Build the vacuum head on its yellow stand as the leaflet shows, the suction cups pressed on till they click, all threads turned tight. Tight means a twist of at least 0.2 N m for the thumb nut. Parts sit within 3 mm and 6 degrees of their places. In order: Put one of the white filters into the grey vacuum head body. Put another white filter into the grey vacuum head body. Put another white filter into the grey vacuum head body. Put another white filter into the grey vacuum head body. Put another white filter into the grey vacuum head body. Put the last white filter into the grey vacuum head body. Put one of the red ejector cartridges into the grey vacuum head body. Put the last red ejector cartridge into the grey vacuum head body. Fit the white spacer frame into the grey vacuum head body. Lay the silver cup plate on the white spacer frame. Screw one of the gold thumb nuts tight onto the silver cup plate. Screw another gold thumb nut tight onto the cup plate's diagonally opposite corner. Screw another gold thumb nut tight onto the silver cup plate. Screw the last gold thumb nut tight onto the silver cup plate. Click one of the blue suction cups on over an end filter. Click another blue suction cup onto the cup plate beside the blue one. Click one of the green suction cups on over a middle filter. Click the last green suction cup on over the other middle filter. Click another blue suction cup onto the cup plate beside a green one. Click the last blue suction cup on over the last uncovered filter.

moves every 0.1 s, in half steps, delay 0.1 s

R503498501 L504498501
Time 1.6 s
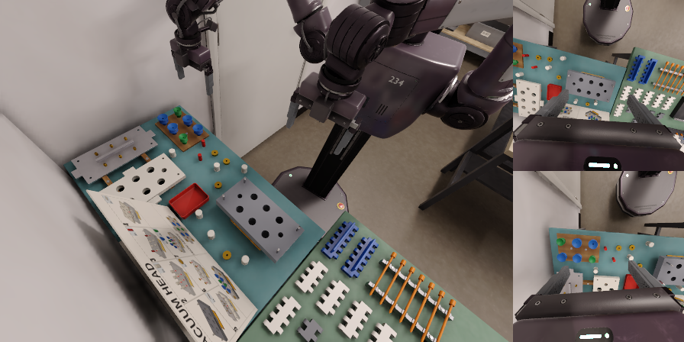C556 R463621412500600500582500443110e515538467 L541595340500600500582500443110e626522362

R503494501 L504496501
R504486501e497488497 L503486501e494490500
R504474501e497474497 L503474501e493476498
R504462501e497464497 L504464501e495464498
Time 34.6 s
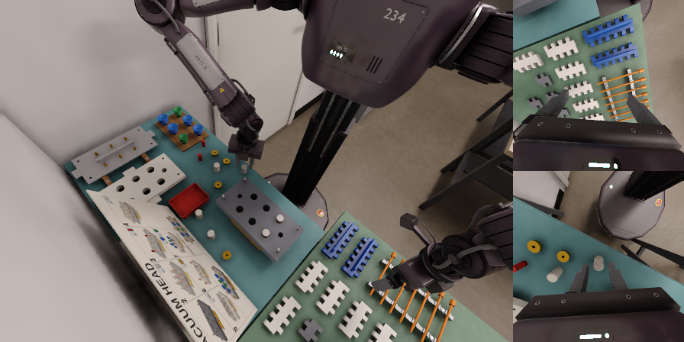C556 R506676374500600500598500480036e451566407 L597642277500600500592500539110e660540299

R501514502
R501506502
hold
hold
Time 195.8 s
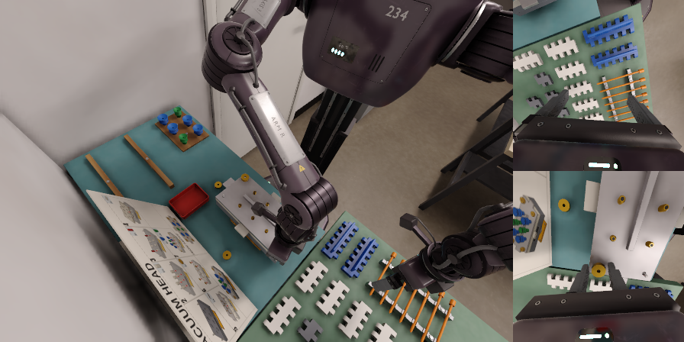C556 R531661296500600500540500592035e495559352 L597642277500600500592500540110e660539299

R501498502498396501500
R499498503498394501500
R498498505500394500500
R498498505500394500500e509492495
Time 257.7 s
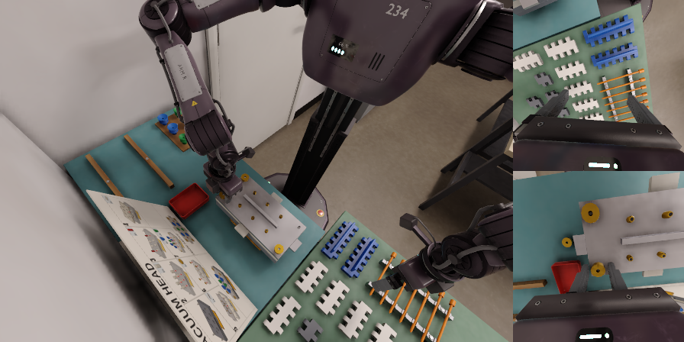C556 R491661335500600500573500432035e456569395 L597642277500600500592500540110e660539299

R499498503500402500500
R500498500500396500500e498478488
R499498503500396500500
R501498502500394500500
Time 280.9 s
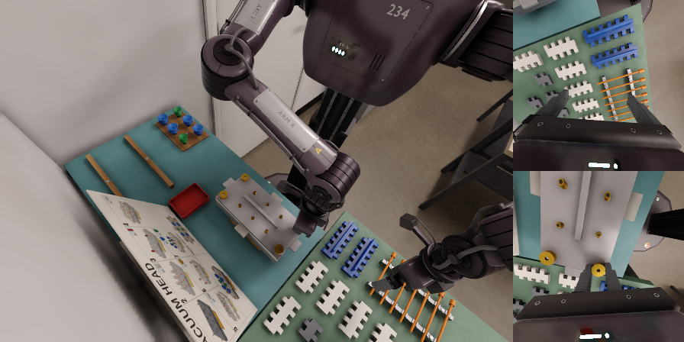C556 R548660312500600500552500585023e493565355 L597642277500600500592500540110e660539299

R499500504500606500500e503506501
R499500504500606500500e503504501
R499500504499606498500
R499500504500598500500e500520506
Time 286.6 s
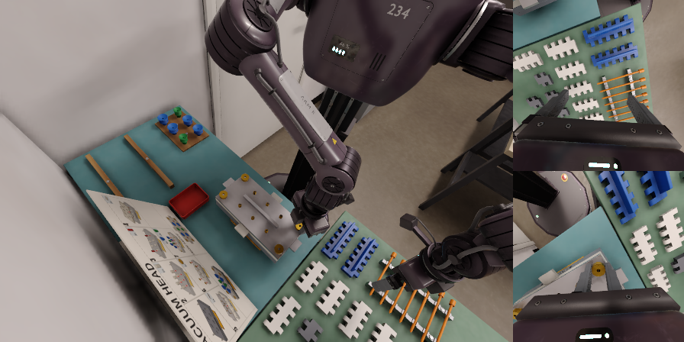C556 R547660312500600500525500403023e499548350 L597642277500600500592500540110e660539299

R499498504500604500500
R499498504500604500500
R499498504500604500500
R499498504500604500500
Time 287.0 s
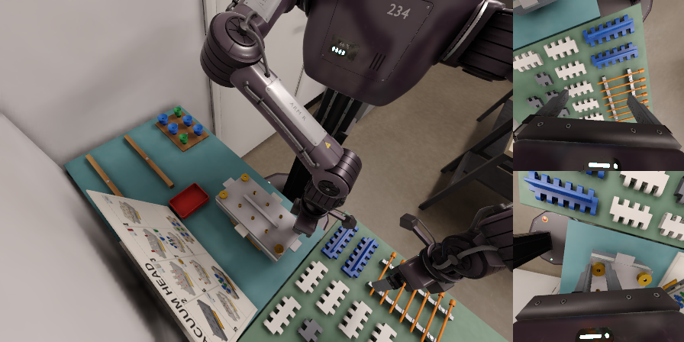C556 R547660312500600500450500413023e495556352 L597642277500600500592500540110e660539299

R499498504500604500500
R499498504500604500500
R499498504500604500500
R499498504500604500500e501516504
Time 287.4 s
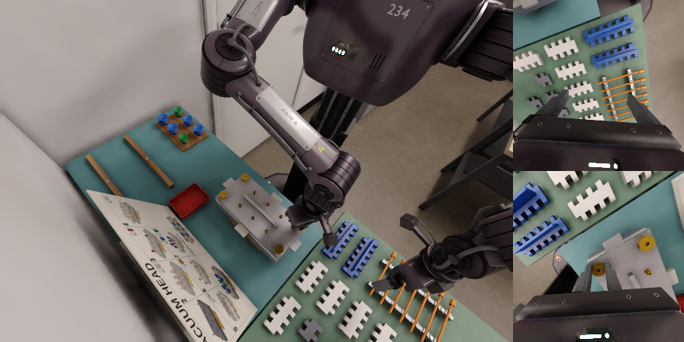C556 R547660312500600500403500475023e493563354 L597642277500600500592500540110e660539299

R499498504500604500500e506504498
R499498504500604500500e505496496
R499498504500604500500e502498499
R499498504500604500500e504500499
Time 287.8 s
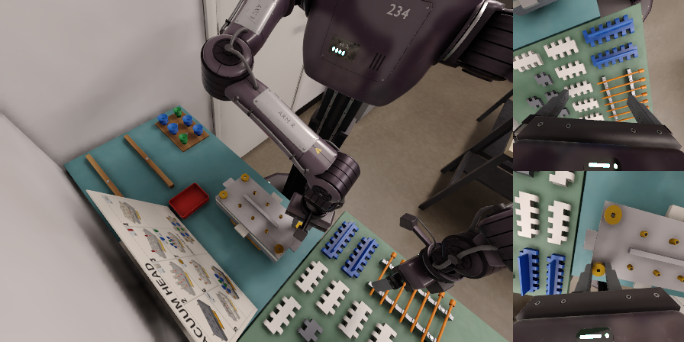C556 R547660312500600500414500552023e493565355 L597642277500600500592500540110e660539299

R499498504500604500500e504502499
R499498504500604500500e506502498
R499498504499604498500e502500499
R499498504499604498500e502502499
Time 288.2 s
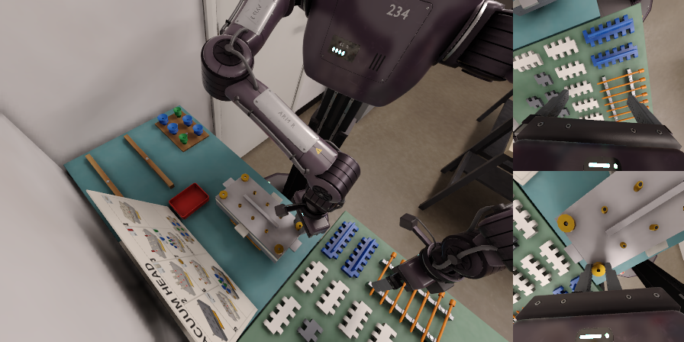C556 R547661312500600500477500597023e493566355 L597642277500600500592500540110e660539299

R499498504500604500500e504500499
R499500504500604500500e504500499
R499500504500604500500e504500499
R499500504500604500500e502498499
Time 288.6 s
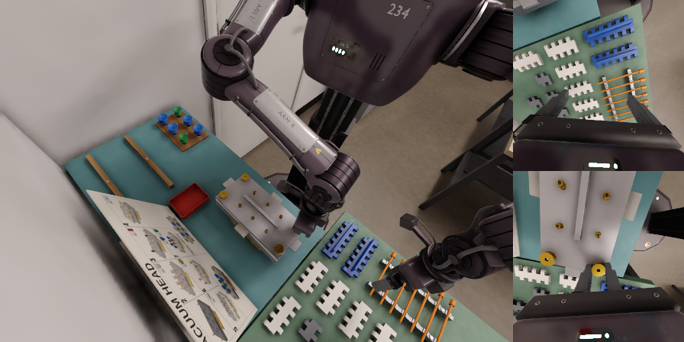C556 R547661312500600500553500585023e493566355 L597642277500600500592500540110e660539299

R499500504500604500500e501504502
R499500504500606500500e504502499
R499500504499606498500e504506499
R499500504499594498500
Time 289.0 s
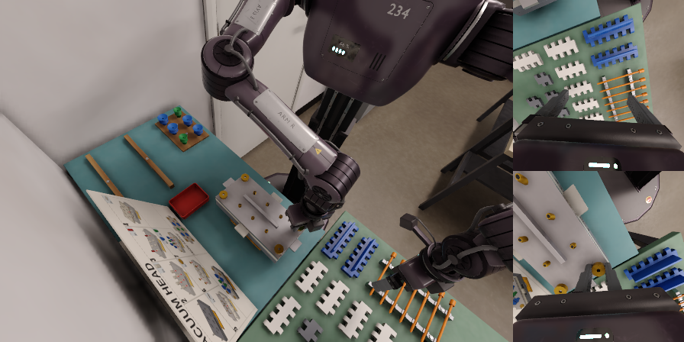C556 R547661312500600500598500521023e493566355 L597642277500600500592500540110e660539299

R499500504500578500500
R499500504500552500500
R499500504499522498500
hold
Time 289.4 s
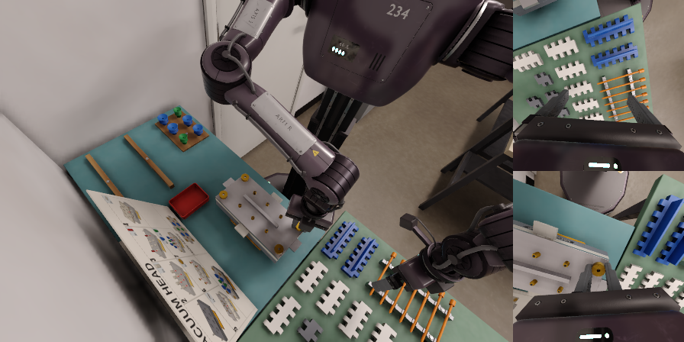C556 R547661312500600500593500464023e493569356 L597642277500600500592500540110e660539299

hold
R499498504500500500512
hold
hold
hold
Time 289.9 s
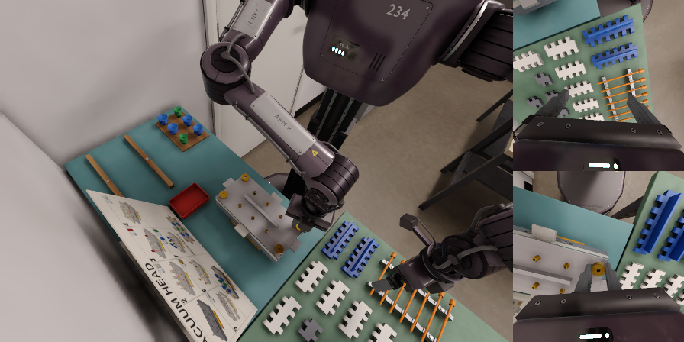C556 R547661312500600500592500462024e493569356 L597642277500600500592500540110e660539299

hold
hold
R498500501500486500500
R501500502500460500500
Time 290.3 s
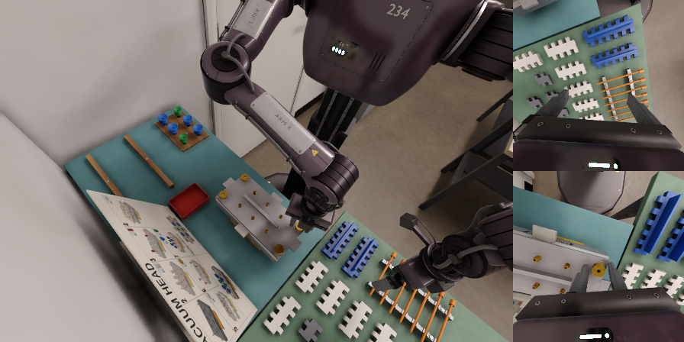C556 R548661312500600500593500463035e493570356 L597642277500600500592500540110e660539299

R501498502500432500500
R501496502499410498500e506470487
R499498503500398500500
R499498503498394501500
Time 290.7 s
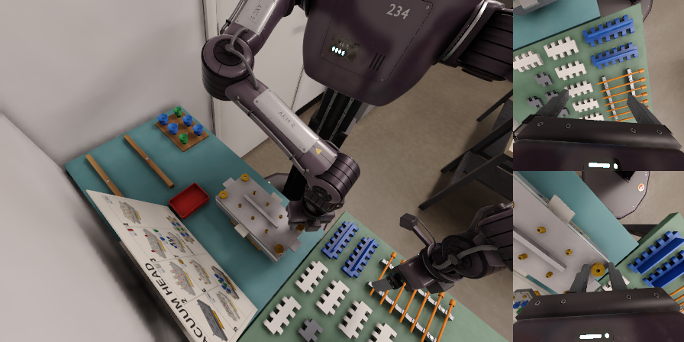C556 R547661312500600500596500528035e493564354 L597642277500600500592500540110e660539299

R499498504500394500500e510466488
R499498503500394500500
R499498503500394500500
R499498504500394500500e517468488
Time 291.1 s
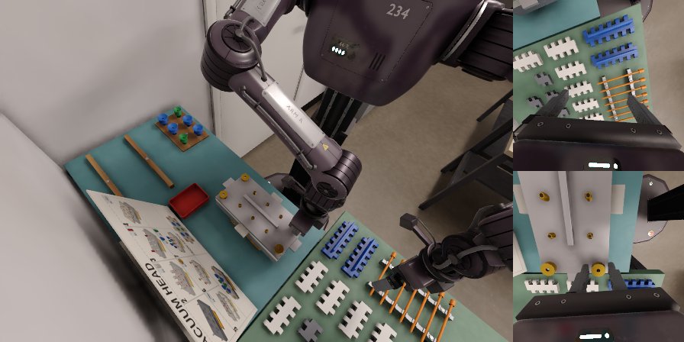C556 R548661312500600500554500584035e495558352 L597642277500600500592500540110e660539299

R499498503500396500500
R499498503500394500500e520462491
R499498503500394500500
R499498503498394501500e515478495
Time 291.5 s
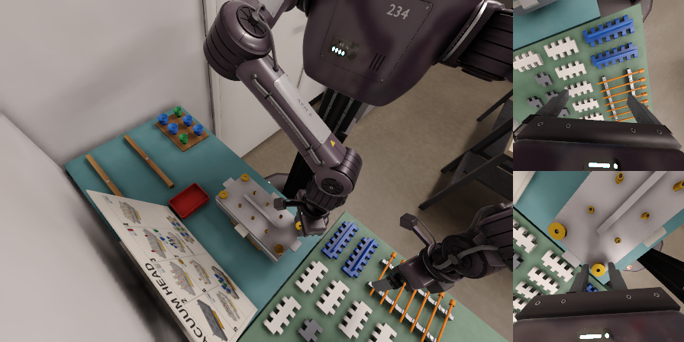C556 R547661312500600500477500597035e498550350 L597642277500600500592500540110e660539299

R499500504499394498500e505494496
R499500503499394498500e504496499
R499498503500394500500e504500499 Le495500498
R499496503498396501500e502504499 Le495500498
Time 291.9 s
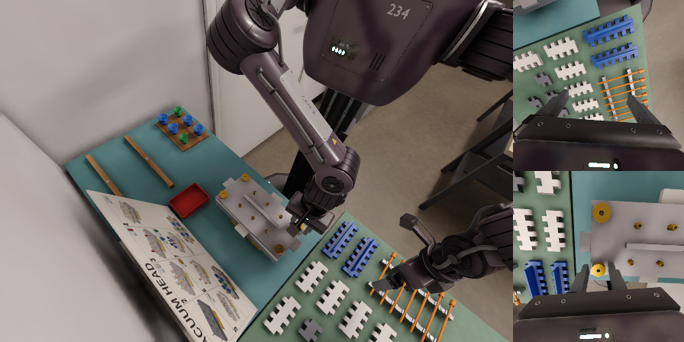C556 R547661312500600500414500550035e499547349 L597642277500600500592500540110e660539299

R501498504500396500500e498510501 Le497502497
R499498504500394500500e500506500
R499500503500394500500e506502498
R499498503500394500500e504500499 Le492494496
